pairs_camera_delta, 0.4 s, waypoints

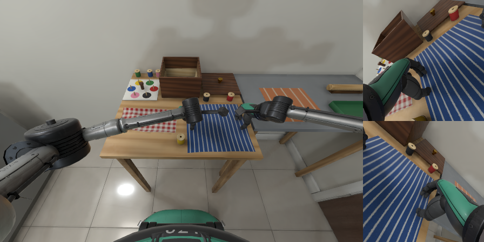R 267 6 617, -1 62 78, -2 -78 62, 38, tips 15 20 124, 24 73 125, 7 73 125, -10 40 66, -22 39 59. L 45 9 615, 0 62 79, 2 79 -62, 38, tips 14 -20 124, 24 -74 126, 7 -73 125, -10 -41 66, -21 -40 59. Base. Head 0 45. Camera 501, 0 -62 -78

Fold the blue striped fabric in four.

R: position x=+1 y=+8 z=+1 rotation rx=-0.9 ry=+0.1 rz=+0.0 grip=-13 thumb thumb_x=+0 thumb_y=+6 thumb_z=+0 index index_x=+0 index_y=-8 index_z=+0 middle middle_x=+0 middle_y=-7 middle_z=+0 ring ring_x=+0 ring_y=+0 ring_z=+0 little little_x=+0 little_y=-1 little_z=+0 | L: position x=-1 y=+8 z=+2 rotation rx=-0.5 ry=-0.2 rz=+0.2 grip=-14 thumb thumb_x=+1 thumb_y=-5 thumb_z=+0 index index_x=+0 index_y=+9 index_z=-1 middle middle_x=+0 middle_y=+8 middle_z=+0 little little_x=+0 little_y=+0 little_z=+0 | base forward=+0 left=+0 turn_left=+0.0 | head pan=+0.0 tilt=-0.1
